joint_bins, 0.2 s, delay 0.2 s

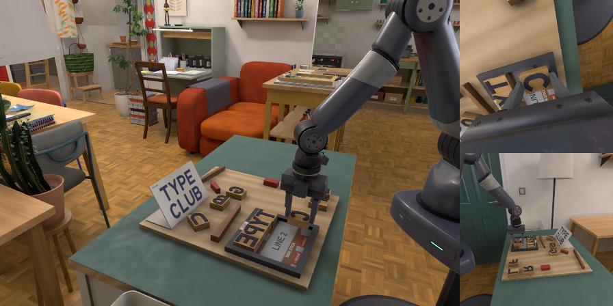R joints 13 40 102 0 38 116, 445 -85 74, 0 0 -100, -78 63 0, 55. Torso joints 507. Base. Camera 781 550 540, -20 -90 -39, -98 21 2

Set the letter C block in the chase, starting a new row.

128 133 128 128 123 129 104 128 128 128 128
